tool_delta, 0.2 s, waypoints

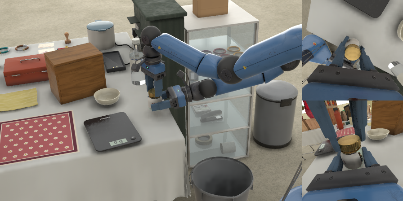R -37 849 1462, -97 15 -17, -17 0 99, 57. L -28 795 1464, 1 100 0, -57 0 82, 46. Camera 899, -3 50 87, 100 5 0

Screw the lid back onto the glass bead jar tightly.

R500500501507500499484 L501500500500500505487
